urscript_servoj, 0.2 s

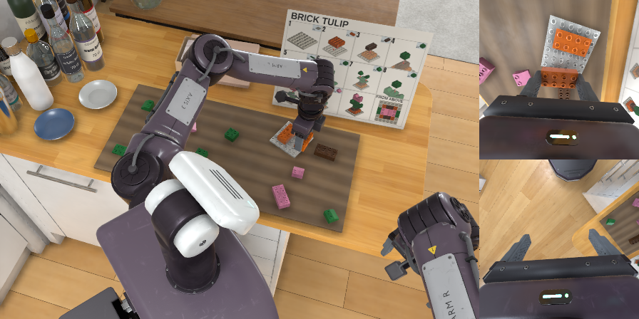R joints -23 146 46 119 -66 46 163, 407 -175 323, 0 0 -100, 0 100 0, 110. L joints 102 37 -126 71 -65 18 61, 576 311 67, -1 0 -100, 90 43 -1, 62. Torso joints 830. Base. Camera -20 -232 1176, 30 45 -84, 83 -56 0
servoj([-0.3962, 2.5468, 0.7986, 2.0756, -1.1536, 0.7983, 2.8463]) # right
rq_move(0) # right
servoj([1.7742, 0.6473, -2.2049, 1.2407, -1.1362, 0.3169, 1.0590]) # left
rq_move(110) # left
set_torso([0.830])
set_base([0.000, 0.000, 0.0000])

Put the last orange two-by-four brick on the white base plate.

servoj([-0.3998, 2.5461, 0.7974, 2.0775, -1.1511, 0.7933, 2.8482]) # right
servoj([1.7602, 0.7001, -2.1887, 1.2270, -1.1456, 0.2944, 0.8291]) # left
rq_move(136) # left
set_torso([0.831])
set_base([0.000, 0.000, -0.0002])
